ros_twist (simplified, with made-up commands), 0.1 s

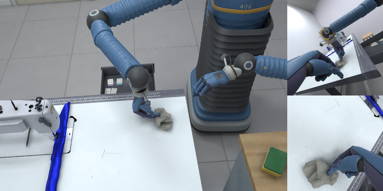R 652 -456 129, -2 64 -77, 5 -76 -64, 0, tips 17 31 144, 16 48 142, 6 36 70, -9 34 61. L 575 -270 179, 9 -48 -87, -41 78 -47, 0, tips 18 -35 144, 15 -57 143, 6 -34 80, -8 -32 70. Camera 1383 -429 1148, -64 -6 -77, -3 100 -5

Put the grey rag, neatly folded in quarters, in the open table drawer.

right_twist: {linear: {x: 0.000, y: 0.000, z: 0.000}, angular: {x: 0.00, y: 0.00, z: 0.00}}
right_gripper: {position: 0.014}
right_thumb: {thumb_x: -0.003, thumb_y: -0.018, thumb_z: 0.001}
right_index: {index_x: -0.005, index_y: 0.022, index_z: 0.002}
right_middle: {middle_x: 0.000, middle_y: 0.000, middle_z: 0.000}
right_ring: {ring_x: 0.000, ring_y: -0.014, ring_z: 0.004}
left_twist: {linear: {x: 0.000, y: 0.000, z: 0.000}, angular: {x: 0.00, y: 0.00, z: 0.00}}
left_gripper: {position: 0.000}
left_thumb: {thumb_x: 0.000, thumb_y: 0.000, thumb_z: 0.000}
left_index: {index_x: 0.001, index_y: 0.025, index_z: 0.000}
left_middle: {middle_x: 0.000, middle_y: 0.000, middle_z: 0.000}
left_ring: {ring_x: 0.000, ring_y: 0.000, ring_z: 0.000}
